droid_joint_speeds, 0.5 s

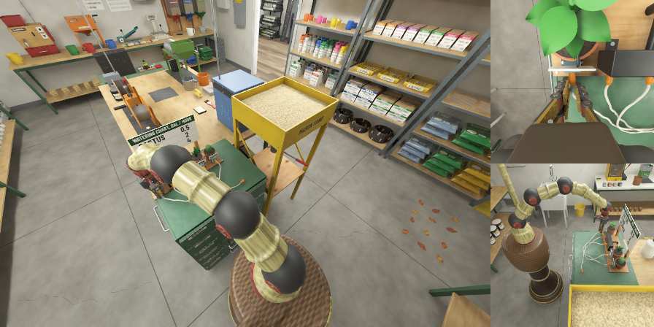R joints -17 44 24 59 0 53 14, 738 211 54, -1 0 -100, 4 -100 0, 11. Torso joints 438. Base. Camera 43 146 906, 50 -42 -76, -63 -77 1

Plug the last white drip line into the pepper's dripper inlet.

[0.00, -0.06, 0.01, 0.04, 0.00, 0.00, 0.02, 0.74, 0.000, 0.000, 0.000, 0.000]
